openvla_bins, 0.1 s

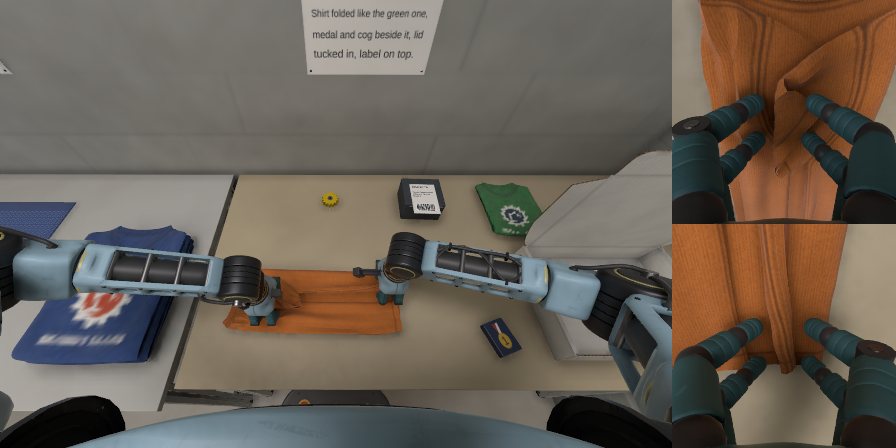R 128 158 673, 0 46 89, 0 -89 46, 32, tips 19 -24 131, 19 24 131, -19 23 131, -19 -24 131. L -163 195 642, 0 46 89, 0 -89 46, 33, tips 19 25 131, 19 -24 131, -19 -24 131, -19 24 131. Base. Head 0 54. Camera 669, 0 -58 -81

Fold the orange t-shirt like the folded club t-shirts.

128 128 128 128 128 128 83 128 128 128 128 128 128 128 128 128 128 128 128 128 128 128 128 128 128 83 128 128 128 128 129 128 128 128 128 128 128 128 128 128 128 128 128
